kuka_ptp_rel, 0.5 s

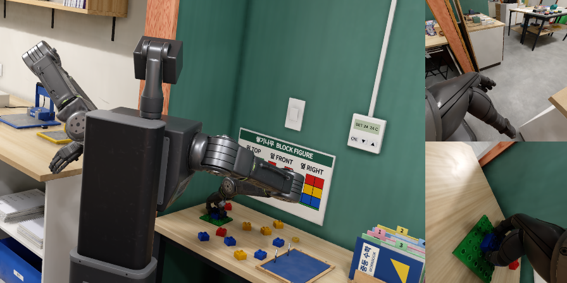R joints 62 40 -89 91 56 -33 -16, 561 -100 25, 35 -12 -93, 33 94 0, 27, tips 11 17 104, 19 57 105, 5 57 105, -9 34 48, -18 34 43. L joints -24 130 -4 144 -99 81 51, 289 415 196, 42 40 -82, 85 -48 21, 81, tips 13 10 103, 18 -89 104, 3 -89 105, -11 -90 102, -24 -88 86. Torso joints 704. Base. Camera -1241 -542 790, 93 26 -25, 29 -95 12

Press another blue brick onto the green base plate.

R: PTP_REL {A1 0.82, A2 1.59, A3 0.87, A4 3.26, A5 -0.85, A6 -2.17, A7 1.99}
R: GRIP(42.2)
R: SET_thumb({thumb_x 1.1, thumb_y -10.8, thumb_z 0.2})
R: SET_index({index_x 0.1, index_y 11.8, index_z -0.9})
R: SET_middle({middle_x 0.3, middle_y 10.3, middle_z -0.5})
R: SET_ring({ring_x 0.2, ring_y -0.2, ring_z 2.3})
R: SET_little({little_x -0.4, little_y 0.0, little_z 2.0})
L: PTP_REL {A1 0.32, A2 -0.08, A3 -0.37, A4 0.34, A5 -0.25, A6 -0.02, A7 0.21}
